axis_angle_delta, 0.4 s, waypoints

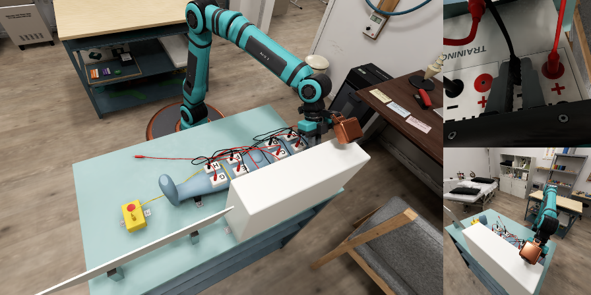R 801 -43 1008, 48 -16 -86, 30 95 0, 11. Base. Camera 900 -668 1651, -40 47 -79, 69 72 7

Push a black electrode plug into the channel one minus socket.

position: 1.1 -0.3 0.0; rotation: 0.08 -0.05 -1.00 0.4; gripper: 0.0
base: 0.0 0.0 0.0
